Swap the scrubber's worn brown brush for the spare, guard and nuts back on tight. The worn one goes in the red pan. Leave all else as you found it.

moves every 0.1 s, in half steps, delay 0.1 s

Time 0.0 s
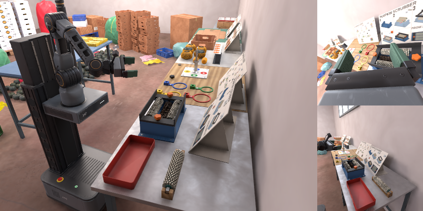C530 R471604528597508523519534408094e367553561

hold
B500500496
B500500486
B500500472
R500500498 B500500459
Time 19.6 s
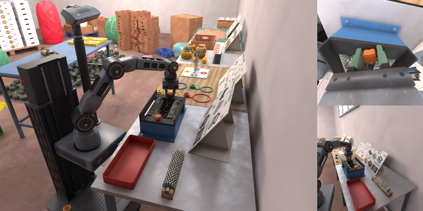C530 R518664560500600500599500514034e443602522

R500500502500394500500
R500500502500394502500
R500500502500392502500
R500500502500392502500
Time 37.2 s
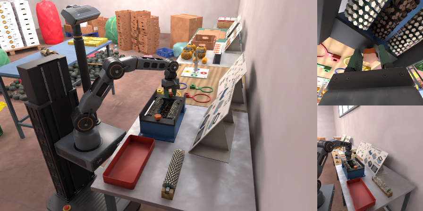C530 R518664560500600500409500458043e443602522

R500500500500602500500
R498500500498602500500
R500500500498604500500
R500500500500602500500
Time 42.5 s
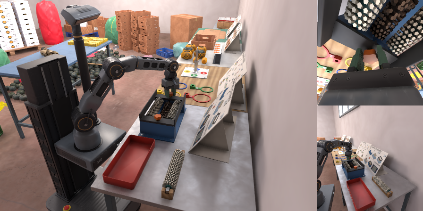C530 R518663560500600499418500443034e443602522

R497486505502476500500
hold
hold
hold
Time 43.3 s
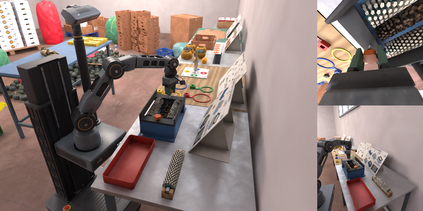C530 R518658560500600500438500422034e442602522

R496462442501518494500
R493482416500524492500
R490494402502526491500
R491498398502528489500
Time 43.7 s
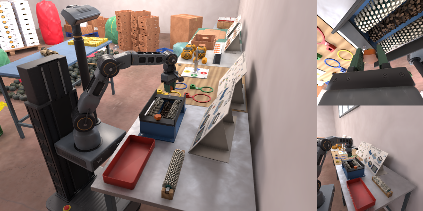C530 R517650549504600501429503430034e436597515

R490498394500528490500
R491498396500528490500
R491498396500528490500
R490498394500530490500
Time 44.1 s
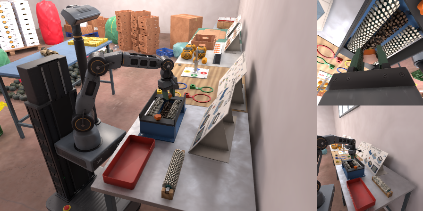C530 R515649526512599500416510446034e426591506

R490498394502530489500
R490498394502528489500
R491498396500528490500
R493500397500528490500
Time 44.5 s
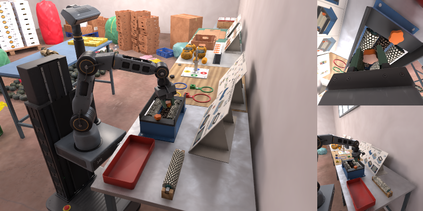C530 R513649502520598499408518466034e418588500

R493502395500530492500
R491508398501530494500
R491524416504532499500
R491542438506532507500
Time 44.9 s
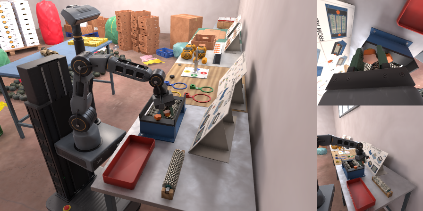C530 R511650480525597495404524487034e415587497

R494558462507530515500
R496566480508528521500
R495570487509528523500
R496572489508526521500
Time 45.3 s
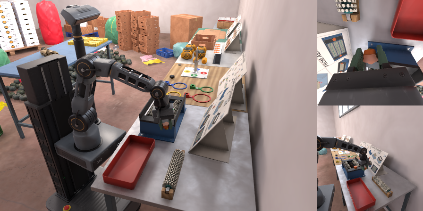C530 R509661470515599495402515511034e423589494

R494580491508522517500
R496588493505516513500
R497576496504510507500
R500558500
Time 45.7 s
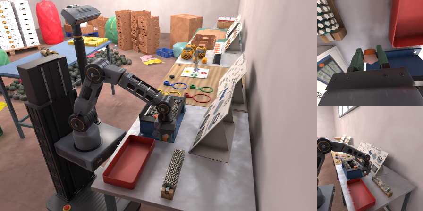C530 R508679468501600500404501528034e433594490

R500536500
R500524500
R500510500
hold
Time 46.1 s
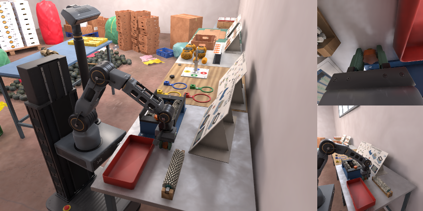C530 R508689468500600500404500529034e437596489

hold
R500500500
hold
hold
hold
R500500500500500500516
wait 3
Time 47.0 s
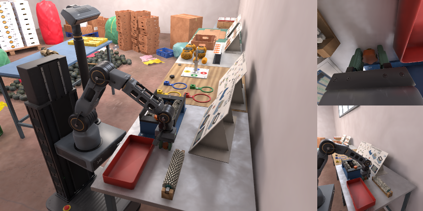C530 R508689468500600500404500529042e437596489

hold
hold
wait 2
R500482500
R500460500
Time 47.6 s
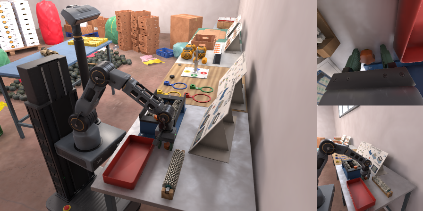C530 R508688468500600500404500529050e437596489

R499432504500504498500
R500416508499510494500
R497416515500518488500
R496424519501526484500
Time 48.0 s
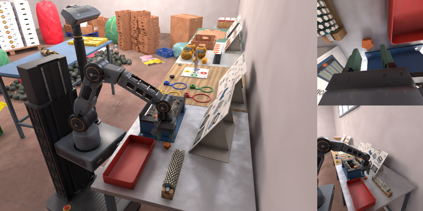C530 R508673469504600499406504534050e431593491

R494430522500530482500
R497434523500532480500
R497438523500532480500
R495442524502532481506
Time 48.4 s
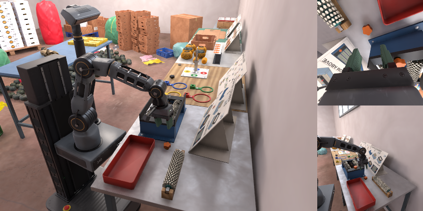C530 R507658474518598497418517555050e419588495

R493454524503534487500
R493468524507536494500
R494482522510536498500
R494492522510536500500
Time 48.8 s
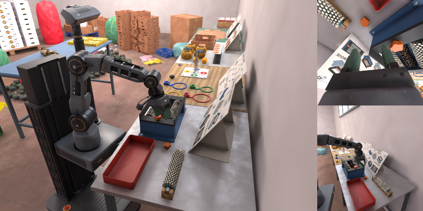C530 R506649479525597495437520575056e411587498

R492496522511536502500
R492496522511536504500
R492496522511536504500
R491498524511536504500
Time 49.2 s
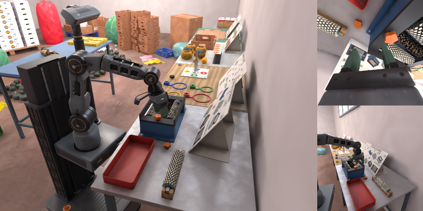C530 R504647484522597496460513591056e410586498

R488506529508534509500
R485512534508532517500
R483518538507528523500
R483522538507524523500
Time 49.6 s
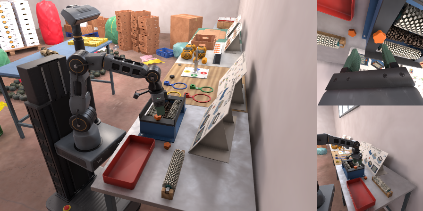C530 R501649491513599498483504599056e410586499

R486518531504516518500
R492512520502510512500
R496504509
R498502502501502504500
